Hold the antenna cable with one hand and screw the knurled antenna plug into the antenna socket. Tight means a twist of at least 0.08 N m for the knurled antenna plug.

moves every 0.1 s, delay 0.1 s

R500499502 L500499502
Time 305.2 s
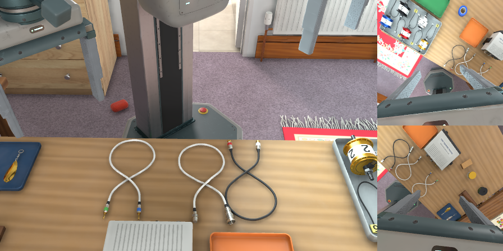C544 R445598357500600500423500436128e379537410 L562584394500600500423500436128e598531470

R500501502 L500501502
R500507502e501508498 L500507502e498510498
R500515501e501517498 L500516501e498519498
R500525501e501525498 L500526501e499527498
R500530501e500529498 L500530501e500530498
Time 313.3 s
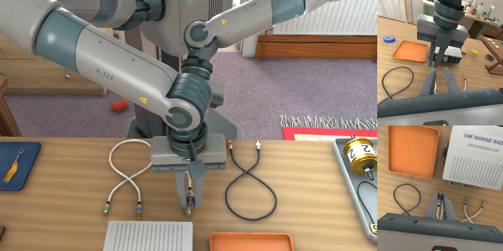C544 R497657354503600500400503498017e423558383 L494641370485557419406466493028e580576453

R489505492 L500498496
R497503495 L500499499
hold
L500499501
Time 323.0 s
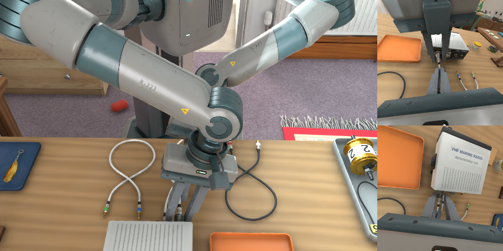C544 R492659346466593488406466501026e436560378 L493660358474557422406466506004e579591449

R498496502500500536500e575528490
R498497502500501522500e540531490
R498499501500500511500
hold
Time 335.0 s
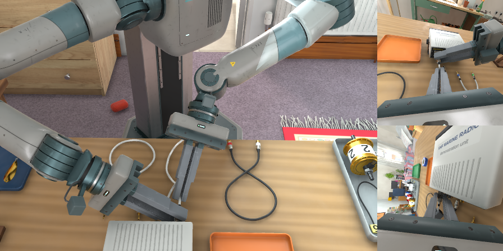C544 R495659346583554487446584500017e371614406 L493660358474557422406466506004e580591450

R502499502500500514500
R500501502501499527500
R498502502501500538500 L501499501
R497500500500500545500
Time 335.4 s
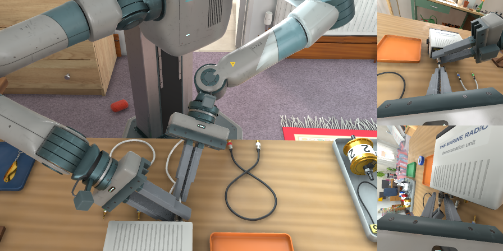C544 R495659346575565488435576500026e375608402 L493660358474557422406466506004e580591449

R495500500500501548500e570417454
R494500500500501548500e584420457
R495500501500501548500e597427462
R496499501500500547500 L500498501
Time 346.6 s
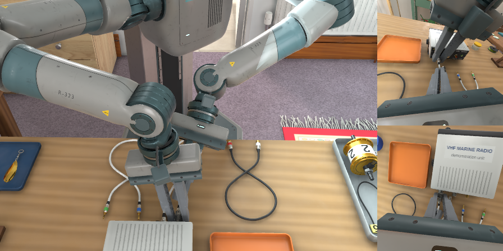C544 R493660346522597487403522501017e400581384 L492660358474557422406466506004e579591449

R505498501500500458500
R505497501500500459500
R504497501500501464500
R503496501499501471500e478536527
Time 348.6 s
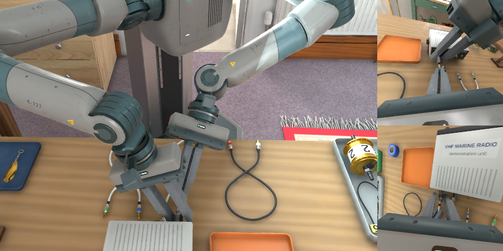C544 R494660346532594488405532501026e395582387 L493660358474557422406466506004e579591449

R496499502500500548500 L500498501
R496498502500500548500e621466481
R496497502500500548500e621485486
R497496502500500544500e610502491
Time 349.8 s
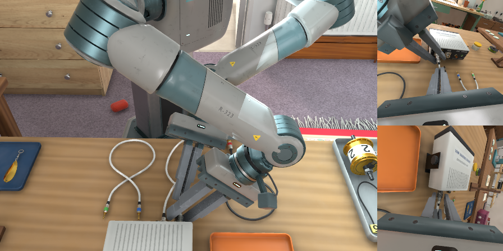C544 R491659346432573489427432501026e466567374 L493660358474557422406466506004e579591449

R500499501500500491500
R501500501500500480500
R502500501500500470500
R502500501499500462500
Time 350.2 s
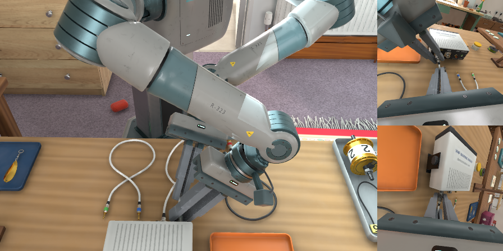C544 R492659346440579489421439501017e460566374 L493660358474557422406466506004e579591449

R503500501499500459500e404505511
R503500501500500459500
R504500501500500460500
R504499501500500459500
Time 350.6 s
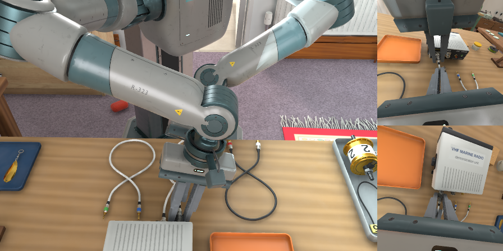C544 R493660346482598488402482501017e427567377 L493660358474557422406466506004e579591449

R504499501500500459500
R504498501500500459500
R504498501500500459500
R505498502500500459500
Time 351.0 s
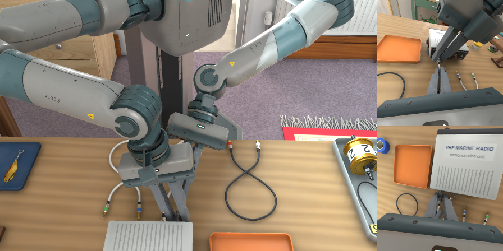C544 R493659346531594488405531501017e395585387 L492660358474557422406466506004e579591449

R505497502500500459500
R504497502499500463500
R503497501499501468500e473540531
R503497501499501478500
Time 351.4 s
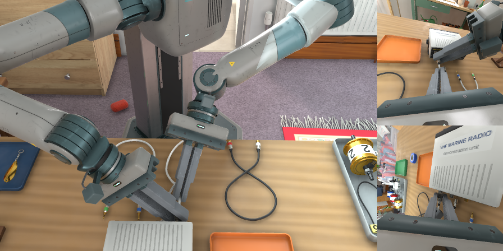C544 R494659346572569488431572500017e376606401 L492660358475557422406466506004e579591449

hold
R502498501500500497500
hold
hold
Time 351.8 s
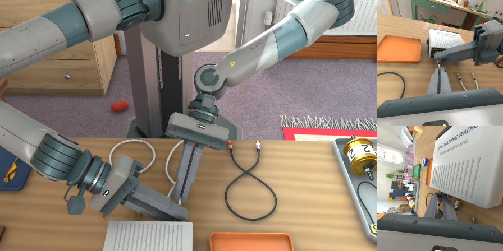C544 R495659346583554486446584500017e371613406 L493660358474557422406466506004e580591450

R502498502500499506510
R502499502500499514509
R501501502501499527500 L501499501
R499502502501500539500
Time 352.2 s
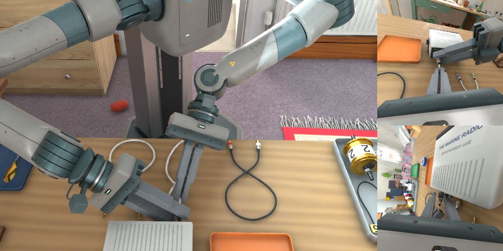C544 R495658346580558487441581500026e373611405 L493660358474557422406466506004e579591449

R497501501500501546500e556425453
R496500500500501548500
R494500499500501548500e586417456
R494499500500501548500e597424462
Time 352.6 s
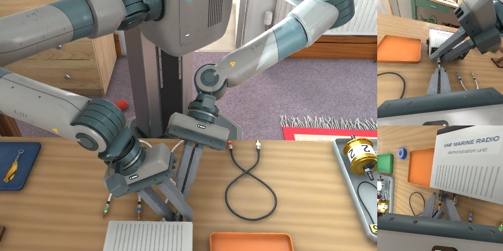C544 R495660346545589488411545501026e388589391 L493660358474557422406466506004e579591449

R495499501500500548500
R496498502500500547500
R496498501500500548500e621466481
R496497501500500548500e622485486 L500499501
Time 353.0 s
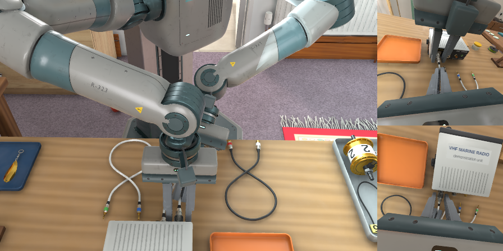C544 R493660346491599488400491501026e423565379 L493660358474557422406466506004e579591449

R497497502500500545500e611502491
R498496502500500539500e587520492
R498497502500500526500e553527492
R499498502500500514500
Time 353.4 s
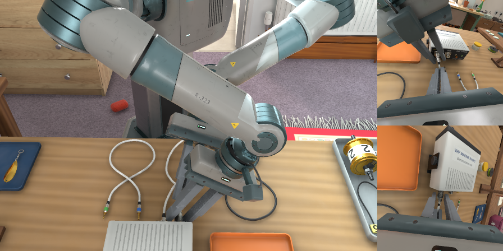C544 R492659346442580489419441501026e460563376 L493660358474557422406466506004e579591449

R499498501
hold
hold
R501499501500500495486
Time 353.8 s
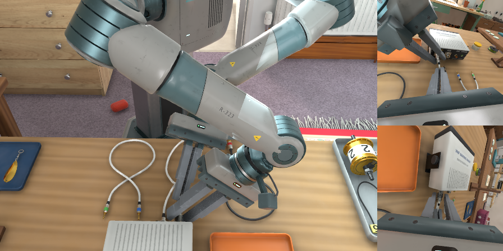C544 R491659346432573489427432501026e466567374 L493660358474557422406466506004e579591449

R501500501500500488500
R501500501500500476500
R502500501499500467500
R502500501499500461500
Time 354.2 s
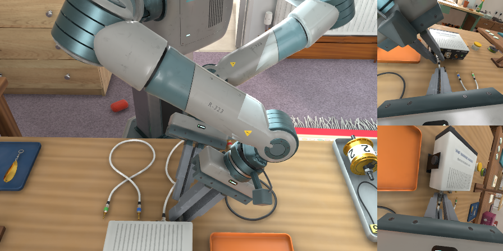C544 R492659346441580489419441501017e458566374 L493660358474557422406466506004e579591449

R503500501499500459500e403509512
R503500501500500459500
R504500501500500459500
R504499501500500459500
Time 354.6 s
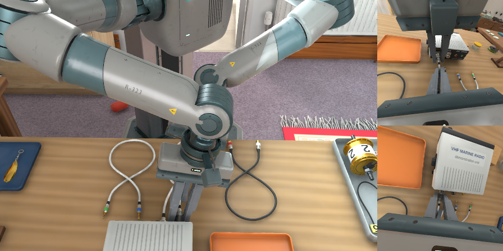C544 R493660346485598488401485501017e425568378 L493660358474557422406466506004e579591449

R504499501500500459500
R504498501500500459500
R504498501500500459500
R505498501500500458500
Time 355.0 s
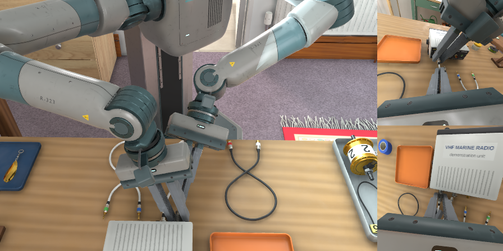C544 R494659346534593487406534501017e393586388 L492660358474557422406466506004e579591449

R505497502500500459500
R504497501500500464500
R503496501499501471500e478536527
R502497501499501482500e489523515
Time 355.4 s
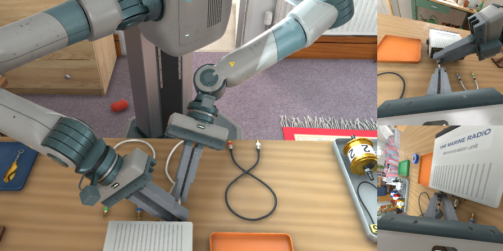C544 R494659346574566488433575500017e375607402 L492660358475557422406466506004e579591449

hold
R502498501
hold
hold
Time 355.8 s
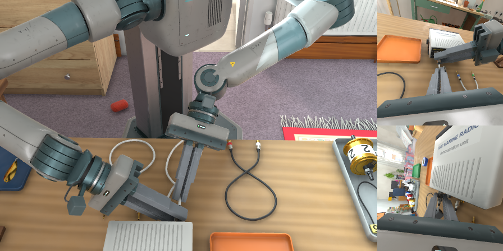C544 R495659346583554487446584500017e371613406 L493660358474557422406466506004e580591449

hold
R502498502500500506510
R502499502500500514509
R500501502501499527500 L501498501
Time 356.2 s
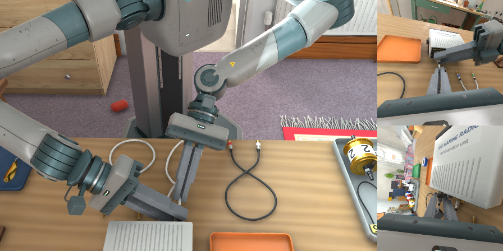C544 R495659346583554487445584500028e372613406 L493660358474557422406466506004e579591449

R498502501501500538500
R496501500500500545500
R496500500500501548500
R495499500500501548500e585418456
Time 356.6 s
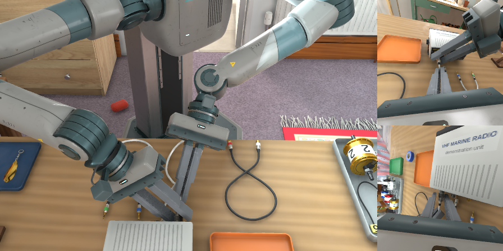C544 R495660346557581488418557500026e382597395 L493660358474557422406466506004e579591449

R495499501500501548500e599424461
R495499501500500548500e609435468
R496498502500500548500e618446475 L500499501
R496497501500500548500e621465481
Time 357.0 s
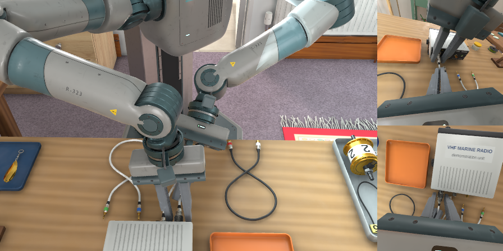C544 R493660346505599488400505501026e413570381 L493660358474557422406466506004e579591449

R496497502500500548500e622485486
R497497502500500544500e611501491
R498497502500500539500e588521491
R499497502500500527500e554527492
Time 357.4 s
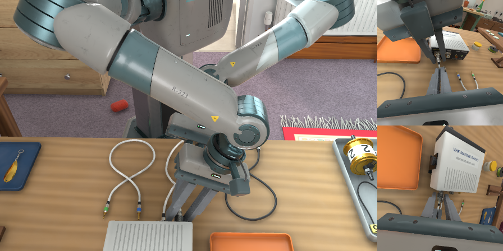C544 R492659346451587489413451501026e452561376 L493660358474557422406466506004e579591449

R499498502
hold
hold
hold
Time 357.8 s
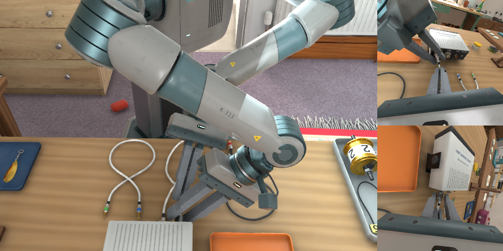C544 R491659346432573489427432501026e466568374 L493660358474557422406466506004e579591449

hold
R500500501500500495486
R501500501500500488500
R501500501500500477500
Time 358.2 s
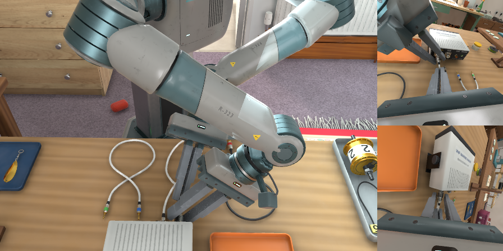C544 R492659346434574489425434501017e465567374 L493660358474557422406466506004e579591449

R502500500499500467500
R502500500499500461500e408501507
R503500500499500458500e402509512
R503500500499500458500
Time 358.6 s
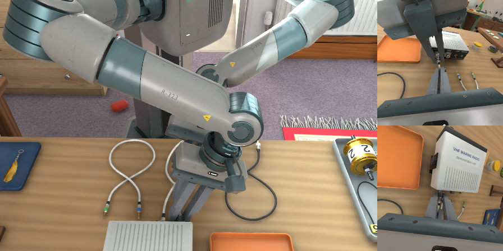C544 R492660346467594488406467501017e442566375 L493660358474557422406466506004e579591449

R504499500500500459500
R504499500500500459500
R504499500500500459500
R504498500499500458500
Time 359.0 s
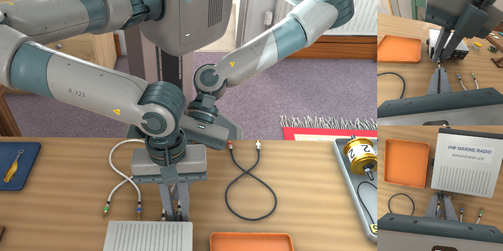C544 R493660346516598488401516501017e408576382 L492660358474557422406466506004e579591449

R504498500499500458500
R505498501499500458500
R505497501500501460500
R504496501500501464500
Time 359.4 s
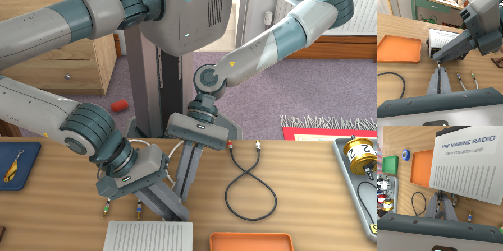C544 R494659346561578488421562500017e382598395 L492660357475557422406466506004e579591449

R503496500500501471500e478536527
R502497500499501482500
hold
hold
